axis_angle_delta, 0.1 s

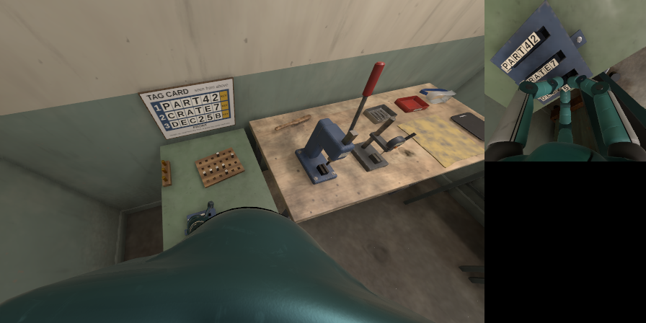R 192 169 56, 4 -2 -100, -68 -74 -1, 10, tips 0 -13 152, 11 6 153, -13 7 152. Base. Camera 99 9 788, 53 7 -84, 12 -99 0

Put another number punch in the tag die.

position: -0.1 0.1 -0.6; rotation: 0.84 -0.53 0.03 0.1; gripper: 0.0; thumb: 0.0 0.6 -0.3; index: -0.7 -0.3 -0.3; middle: 0.7 -0.5 -0.4
base: 0.0 0.0 0.0
